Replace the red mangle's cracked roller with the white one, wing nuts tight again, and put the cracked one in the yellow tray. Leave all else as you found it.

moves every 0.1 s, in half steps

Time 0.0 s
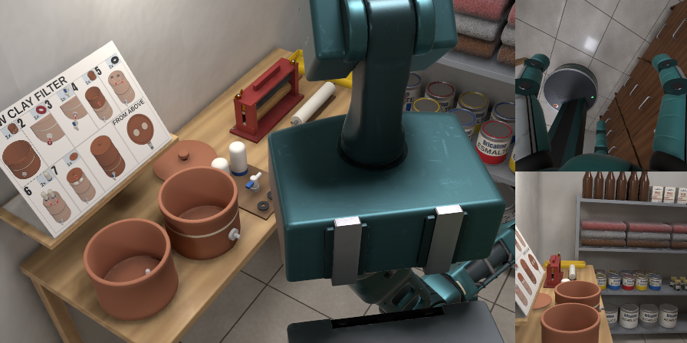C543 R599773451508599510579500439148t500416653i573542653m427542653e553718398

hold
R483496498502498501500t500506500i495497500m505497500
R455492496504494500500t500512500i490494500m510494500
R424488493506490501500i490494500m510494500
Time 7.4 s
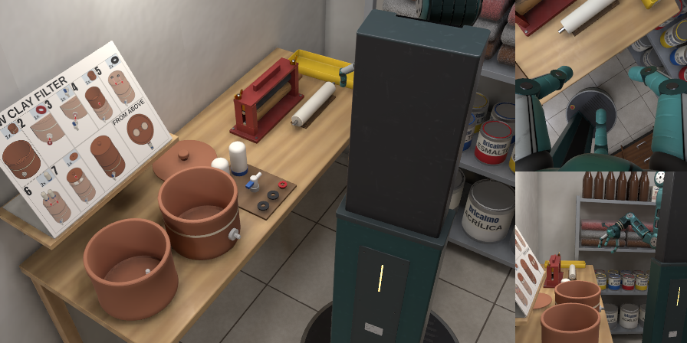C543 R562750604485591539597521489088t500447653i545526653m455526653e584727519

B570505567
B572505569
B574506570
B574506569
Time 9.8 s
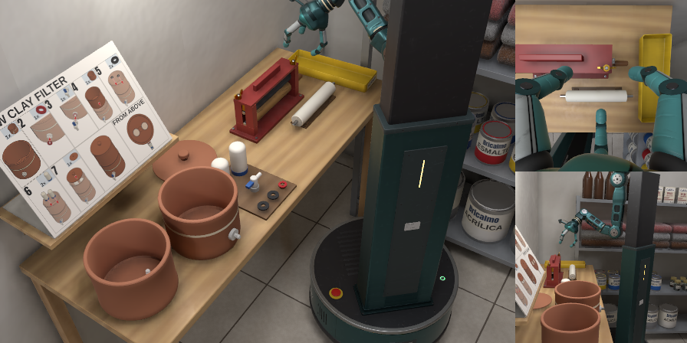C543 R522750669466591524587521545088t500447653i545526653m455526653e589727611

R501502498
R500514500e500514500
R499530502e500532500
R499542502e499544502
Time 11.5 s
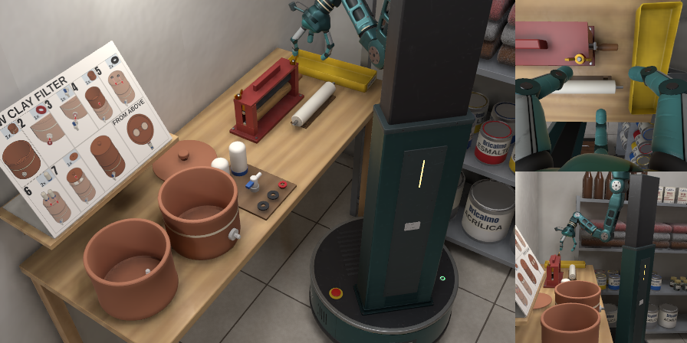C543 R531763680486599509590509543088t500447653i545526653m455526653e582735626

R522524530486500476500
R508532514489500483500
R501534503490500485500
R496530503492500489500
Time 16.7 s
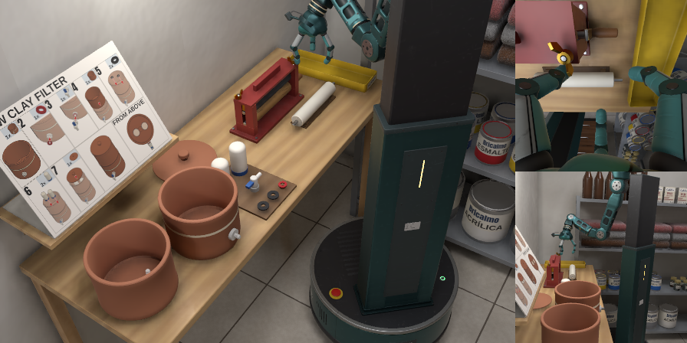C543 R532770680500600500591500542089t500445653i545526653m455526653e577733632

Rt500506500
R500500500t500505500
hold
Rt500504499
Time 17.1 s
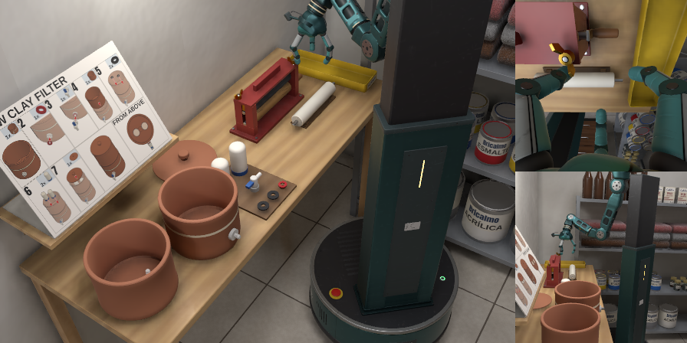C543 R532770680500600500591500542087t500447653i545526653m455526653e577733632

R503500504
R506500510
R510500519
R506500531
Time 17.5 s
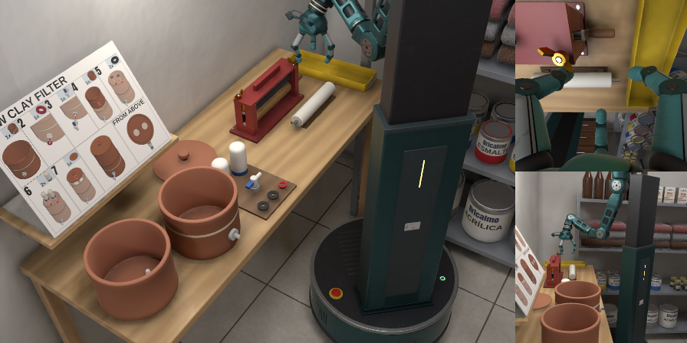C543 R533770683500600500591500542087t500449652i545526653m455526653e577733633

R496498537
R482498533
R470500522t500500501
R462500507
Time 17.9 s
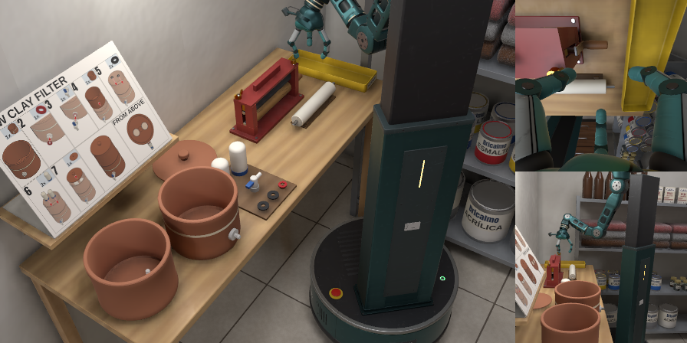C543 R530770688500600500591500542084t500452652i545526653m455526653e574730639

R462500490t500497501
R470500476t500495500
R482500467t500494500
R496500461t500493500
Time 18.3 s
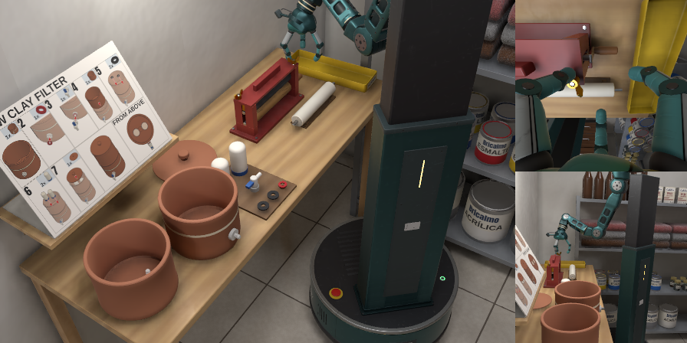C543 R524770685500600500591500542085t500451653i545526653m455526653e573731638

R510500462
R525500468t500496500
R535500478
R538500493
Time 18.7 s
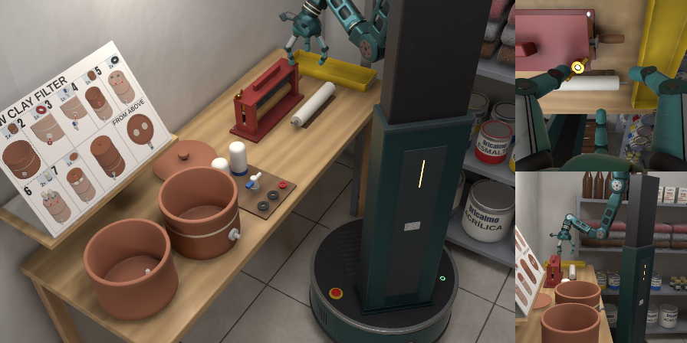C543 R529770679500600500591500542090t500443653i545526653m455526653e576733632

R538500510
R530500524t500504500
R518500533t500505500
R502498538t500506500
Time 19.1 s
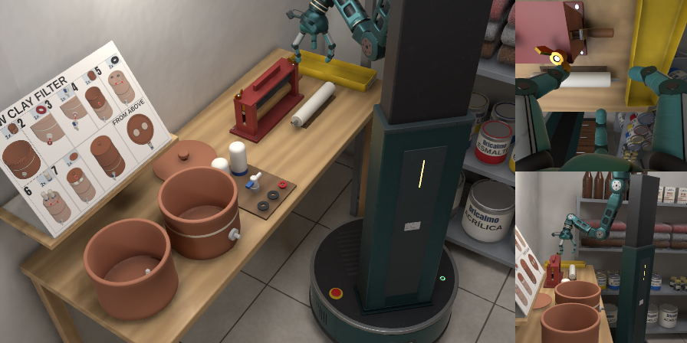C543 R534770683500600500591500542090t500444653i545526653m455526653e577733634

R489498537t500507500
R476498530
R467500518
R463500500t500499500
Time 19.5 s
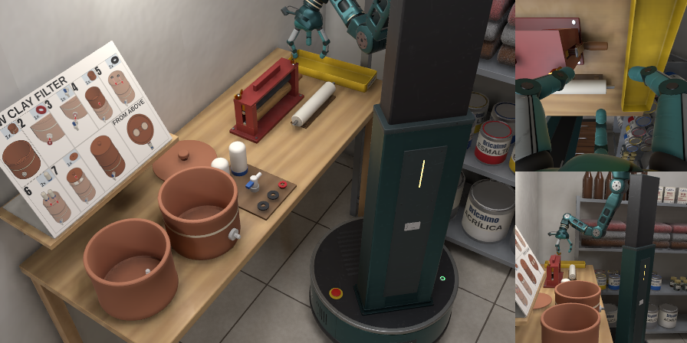C543 R529770688500600500591500542086t500450653i545526653m455526653e574730639

R465500485t500498500
R473498474
R485498469
R497500476
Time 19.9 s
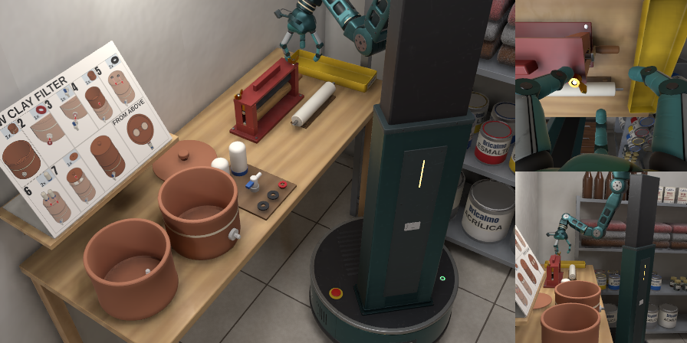C543 R524769683500600500591500542087t500448653i545526653m455526653e573731637

R505500487
hold
R500500500
R491502500
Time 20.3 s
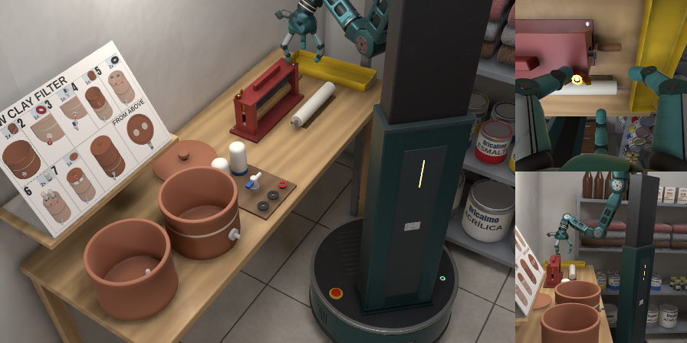C543 R524769682500600500591500542087t500448653i545526653m455526653e573731636

R483502498
R486500497
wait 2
R500500500
Rt500503500i498499500m502499500
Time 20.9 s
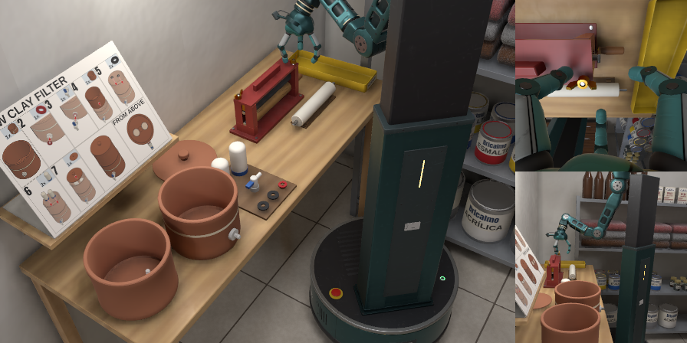C543 R522769682500600500591500542087t500448653i545526653m455526653e572731636

R492502493500498500500t500508500i493496500m507496500
R485504490500496500500t500512500i490494500m510494500
R480506487500494500500t500512500i490494500m510494500
R480504487500494500500t500512500i489494500m511494500
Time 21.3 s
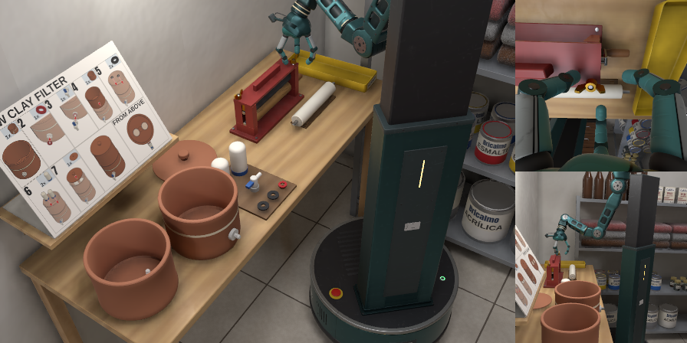C543 R520770680500600500590500544068t500458653i537521653m463521653e571731636

R482504488500494500500t500512500i489494500m511494500
R483502489t500512500i489494500m511494500
R490502492500498500500t500512500i489493500m511493500
Rt500503499i495497498m505497498
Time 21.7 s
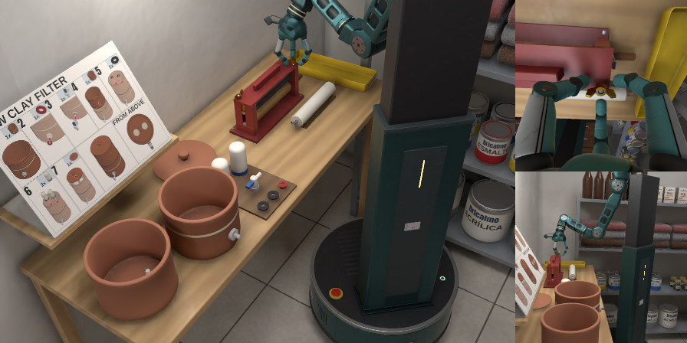C543 R516771678500600500588500547036t500475653i523513653m477513653e570731635

Rt500511496i485492494m515492494
R500500500t500504500i496498500m504498500
Rt500508498i491495497m509495497
Rt500496502i504503503m496503503
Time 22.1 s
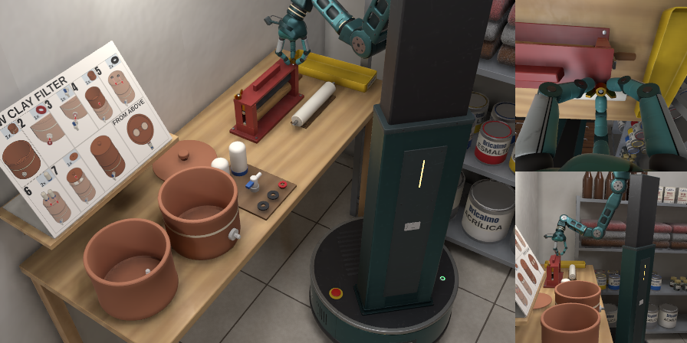C543 R516771678500600500588500547019t500481651i515509650m485509650e570731635

Rt500501501i499499501m501499501
Rt500501502i500500502m500500502
Rm503498501
Rt500505500i496498500m504498500
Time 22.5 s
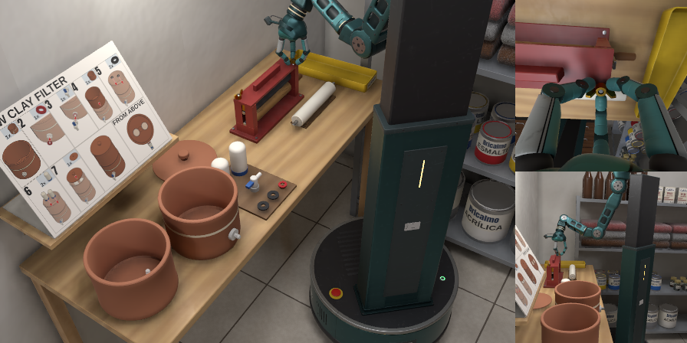C543 R516771678500600500588500547019t500481653i515509652m485509652e570731635

Rt500506500i496498500m504498500
Ri496498500m501500500
Rt500506500i501500500
Rt500507499
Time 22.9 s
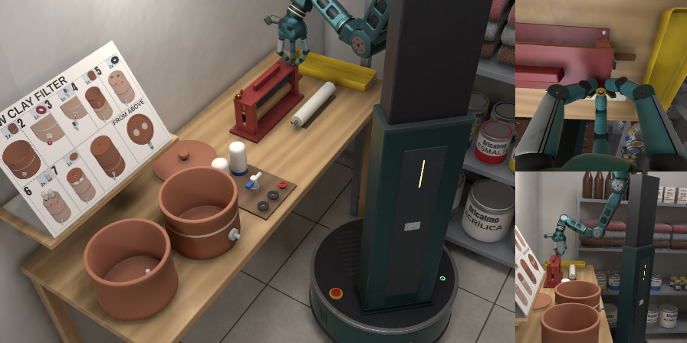C543 R516771678500600500588500547015t500486654i514508653m485509653e570731635

Rt500503499i497499499m503498499
Rt500505497i492495497m508496497
Rt500508495i487493494m512493494
Rt500507496i490495495m510495495
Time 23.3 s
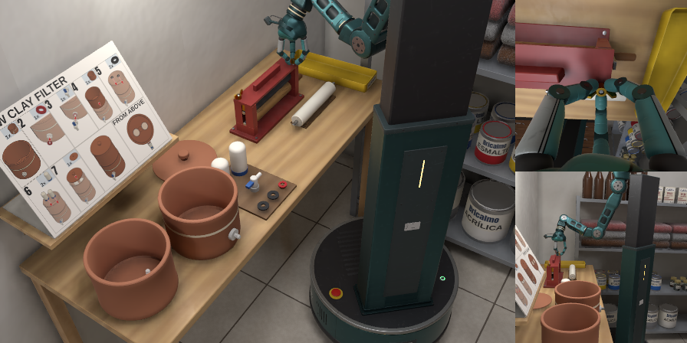C543 R516771678500600500588500547013t500486653i512507653m486508653e570731635

Rm510495495
Rt500508496i490495495m511494494
R503492499t500509495i489494494m512494493
R502480501i488494494m513493493
R502466501m512494494
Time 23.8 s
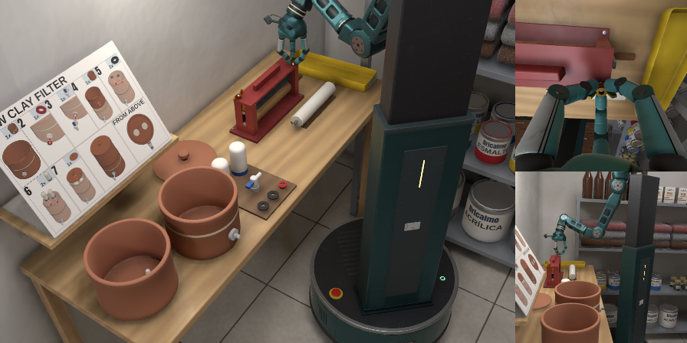C543 R516770678500600500588500547012t500487653i512507652m486508653e570731636

R502456501t500509496i488494494m512494494
R501462498t500506498i492496496m509496496
R498480499i491496496
R498494499i491496496m510495496
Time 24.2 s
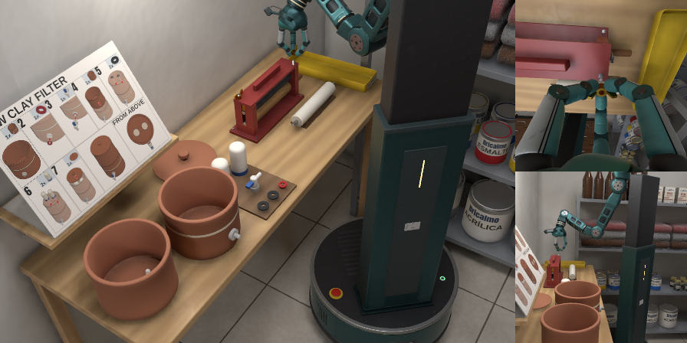C543 R517763678500600500588500547012t500487653i512507652m486508653e569730637

Ri491496496m510495495
hold
R511502497504500502500
R531504490511500509500
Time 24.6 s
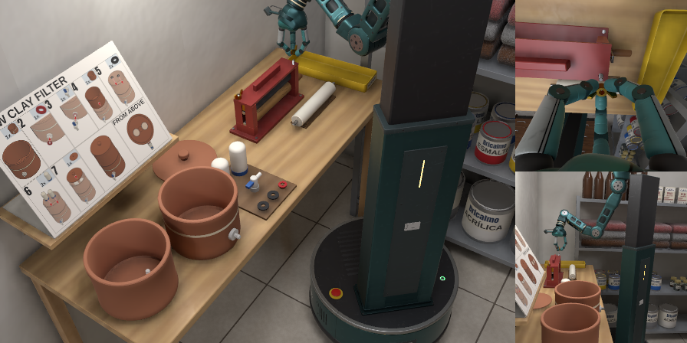C543 R517762678500600501588500547012t500487653i512507653m486508653e569730637

R556514481518500517500
R579530473524502522500
R593546467527504522500i490496495m511495495
R598556467522504519500i490496495m511495495
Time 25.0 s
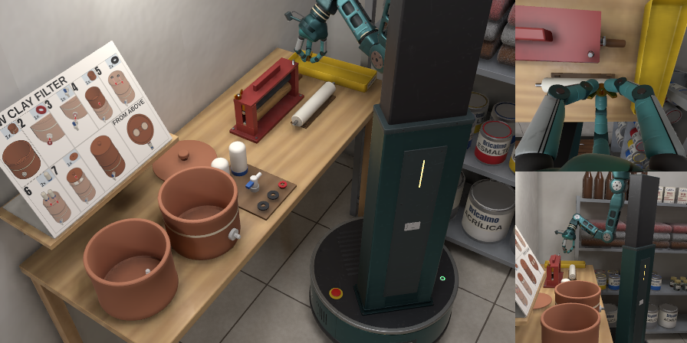C543 R529767674488598514588504547012t500487653i512507653m486508653e585736618

R594564470512504511500t500507496i489495494m512495494
R588570473504504502500t500506497i491496496m510496495
R580578475493504492500t500507497i490496495m511495494
R573584479482504483500t500508496i489495494m513494493
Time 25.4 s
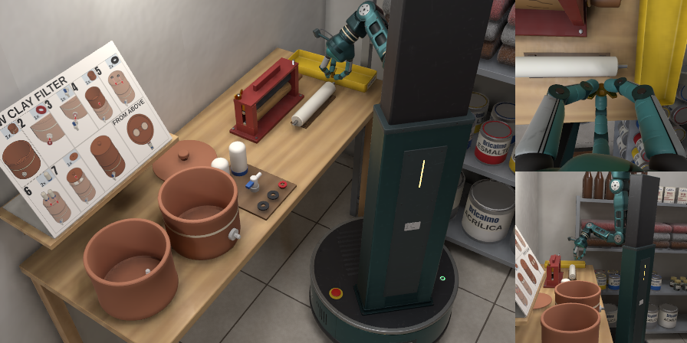C543 R550782667483596520590507544012t500487653i512507653m486508653e591736600

R562588484475504479500i488495494m514494493
R544588490472504476500i488495494m514494493
R526580494476502478500i488495493m513494493
R511562497486500488500i487495493m513494493
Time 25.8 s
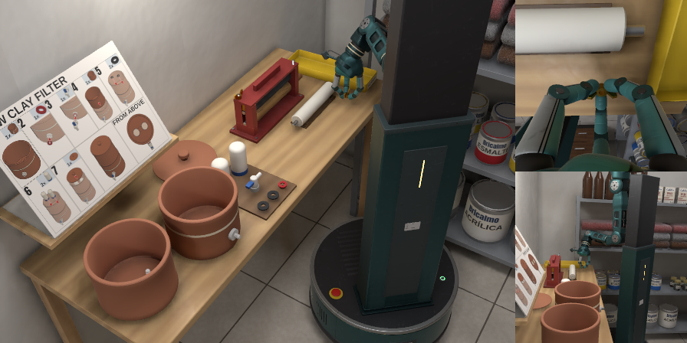C543 R560800664498600503591501541012t500487652i512507652m486508653e590736605

R503542499494500494500i488495493m513494493
R501520498i488495494m513494493
Rt500507497i489496495m512495494
Ri488496495m513495494
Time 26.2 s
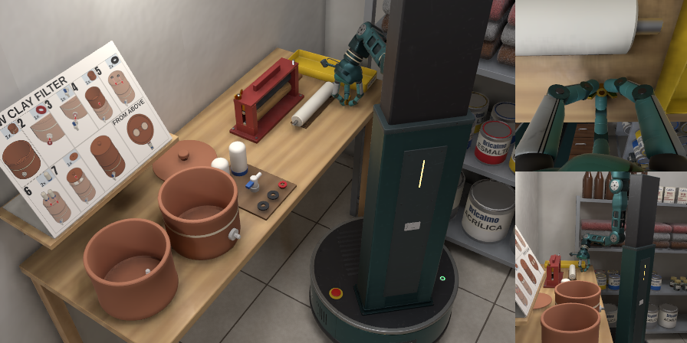C543 R560806664500600500591500541012t500487652i512507652m486508652e589736608

Rt500508497i487495494m513495494
R500500500i487495494m513495494 B500500500
Rt500508496i487495493m513495493
Ri487495493m513495493
Ri487496493m514495493
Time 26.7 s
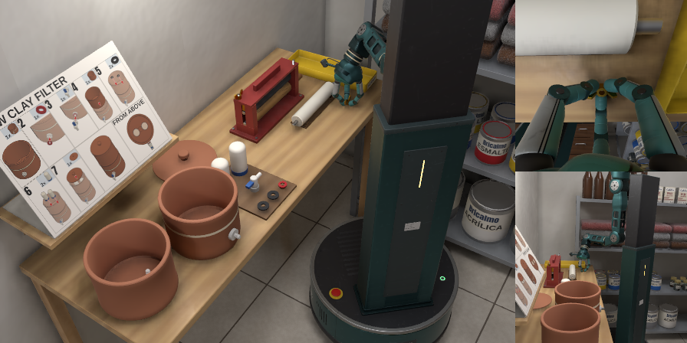C543 R560806664500600500591500541012t500488652i512507652m486508652e589736607

Ri487496494m514495494
Ri487496494m514495494
Ri487496494m514495494
Ri487496493m514495493
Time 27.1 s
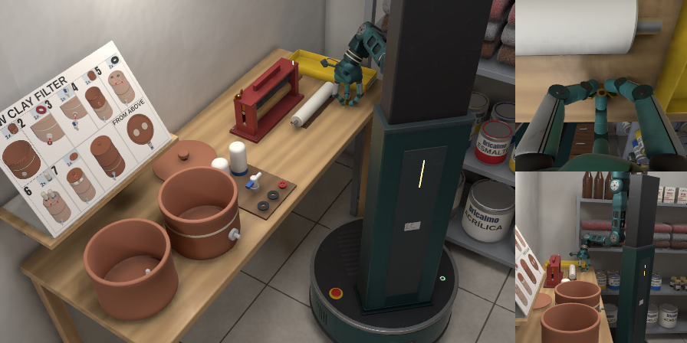C543 R560806664500600500591500541012t500487652i512507652m486508653e589736607

Rt500506497i490497495m510496495
Rt500502499i497499498m504499498
Rt500499500i501500500m499500500
R502502501t500499500i501501500m499501500
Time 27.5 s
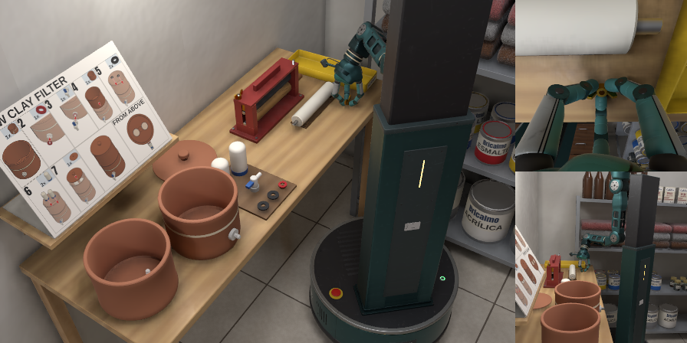C543 R560806664500600500591500541014t500486653i513508652m485509653e589736607

Rt500498500i502501500m498501500
Rt500497500i502501500m498501500
R500502500t500493500i505503500m495503500
Rt500486500i511506500m489506500
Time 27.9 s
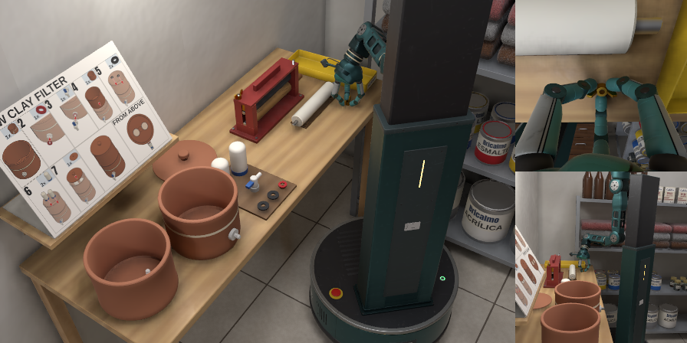C543 R561806664500600500591500541020t500483652i516509652m483510652e589736608

Rt500478500i517510500m483510500
Rt500473499i523513499m477513499
Rt500471498i526515498m474515498
Rt500477498i527516497m473516497
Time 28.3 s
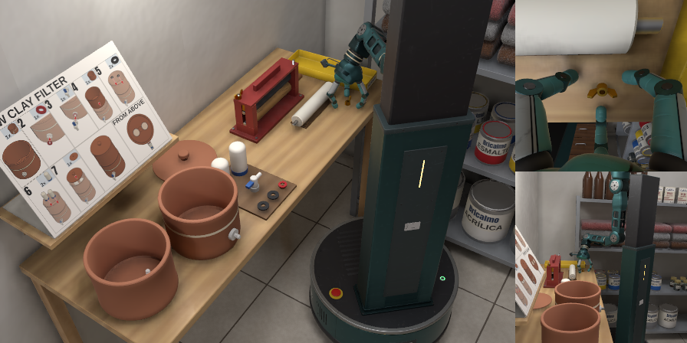C543 R561806664500600500591500541079t500451651i540523651m458524651e589736607

Rt500490500i521512497m482510498
Rt500499502i504502501m498501501
R500496500t500503502i495497502m506496502
R500474500t500503501i492495503
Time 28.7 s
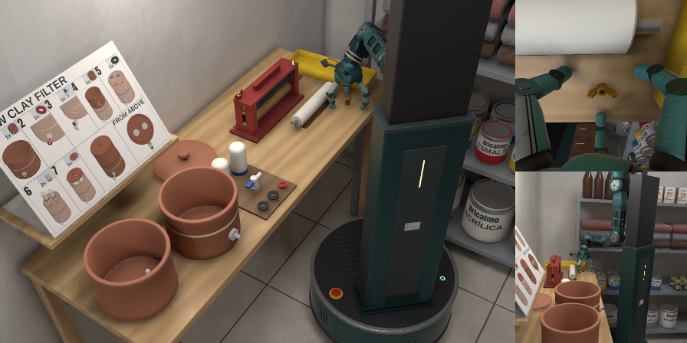C543 R561805664500600500591500541094t500446652i549528651m451528651e589736607

R496448498501500503500m505497501
R482424492505500507500
R461414483508500514500
R439416473509500516500
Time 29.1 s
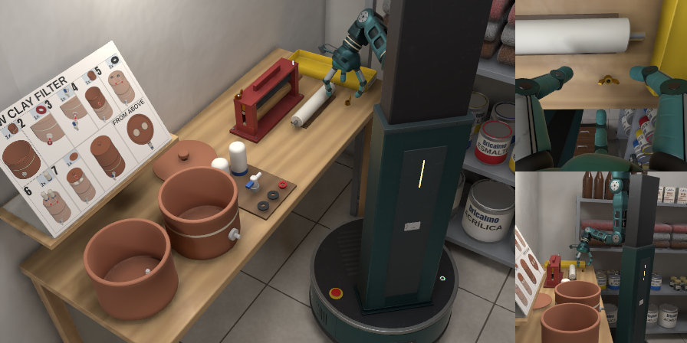C543 R555789662494600504591504541088t500448652i546526652m455526652e590736603

R424424465511500517500
R414434462512500520500
R409442459512500520500
R406446460512500520500
